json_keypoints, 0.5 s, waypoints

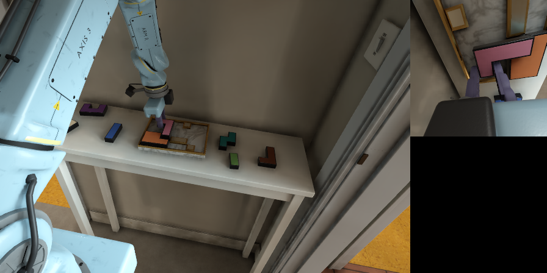R 583 -38 894, 1 -15 -99, -100 -6 0, 24. Camera -17 -231 1351, 77 7 -64, 16 -98 9
{"arm": {"points": [582.7, -20.8, 1012.5, 605.4, -36.9, 893.7, 561.2, -39.7, 893.8]}}

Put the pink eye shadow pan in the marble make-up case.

{"arm": {"points": [581.4, -20.7, 999.9, 603.1, -36.2, 881.1, 562.6, -38.9, 881.0]}}
